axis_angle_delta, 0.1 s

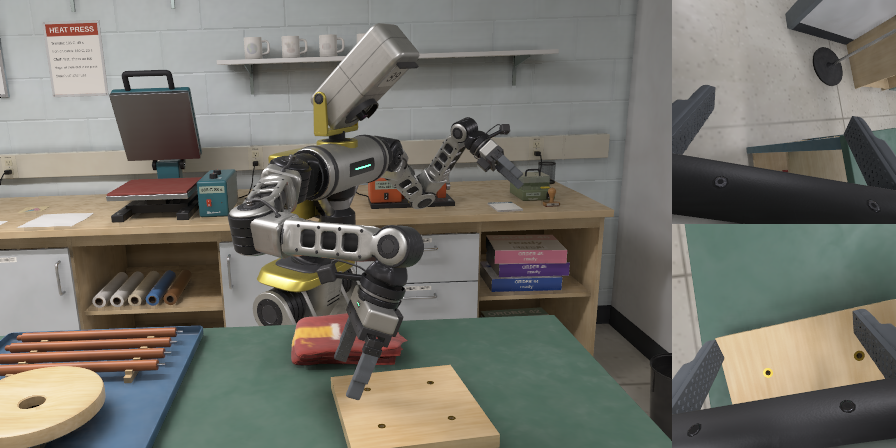R 407 -561 102, -29 -25 -92, -65 76 0, 110. L 385 377 240, 79 -8 -61, 22 -89 41, 110. Base. Camera 855 -1273 553, -53 81 -25, 84 54 -3

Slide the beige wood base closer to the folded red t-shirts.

right position: -1.6 -1.1 -2.0; rotation: -0.60 0.80 0.00 2.1
left position: 0.0 0.0 0.0
base: 0.0 0.0 0.0
